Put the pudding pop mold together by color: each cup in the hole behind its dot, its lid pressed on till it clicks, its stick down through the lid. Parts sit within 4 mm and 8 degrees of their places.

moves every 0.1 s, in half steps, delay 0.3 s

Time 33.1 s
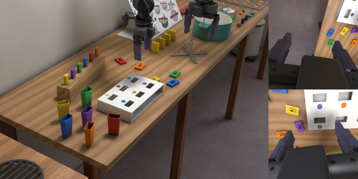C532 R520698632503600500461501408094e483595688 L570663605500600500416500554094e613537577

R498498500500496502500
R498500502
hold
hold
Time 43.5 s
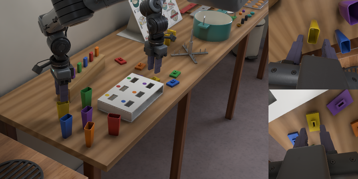C532 R534727649500600500433500574030e566623708 L444714571500600499542499409044e465603515

R499542504500504500500 L502540500
R502544500 L504546501
R500538500 L500538500
R500528502 L498526500
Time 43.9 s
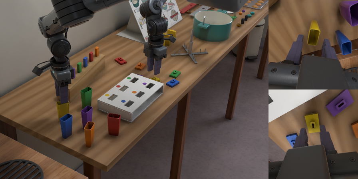C532 R534732650500600500434500575030e567626707 L445719572500600499542499409044e466606516

R500518500 L500516500
L500508502
L500504500
R500502500
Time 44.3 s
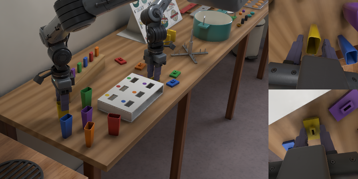C532 R534739650500600500434500575030e567629705 L445725571500600499542499409044e466609518

hold
R502500500500500500470 L500500500502500500478
hold
R500502498
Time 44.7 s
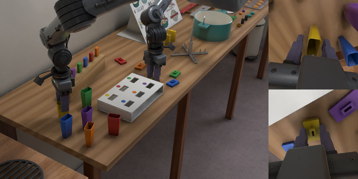C532 R534739650500600500434500575030e567629704 L445726572500600499542499409044e466609519

hold
hold
hold
hold
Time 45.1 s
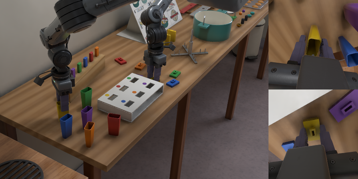C532 R534739650500600500434500575016e567629704 L445726572500600500542500409025e466609518

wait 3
L514484503500496500500
L531468508500492500500
L554462518500482500500
L576464527498474500500
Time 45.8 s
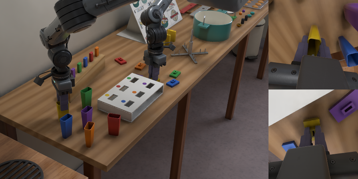C532 R534739650500600500434500575012e567629704 L445725572500600500543500410025e466609517

L589464535500470500500
L589464537500470500500
L586468543500470500500e495506526
L584476549500468500500
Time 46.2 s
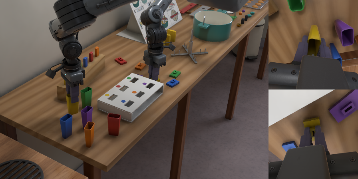C532 R534739650500600500434500575012e567629704 L459717577500600500556500417025e467608515

L585486555500468498500
L581496556500468498500
L562500546500474500500
L543500533500482500500
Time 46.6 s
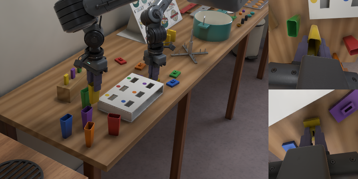C532 R534739650500600500434500575012e567629704 L478710587499600500574501433025e466612522

L521500516
hold
L500500500
hold
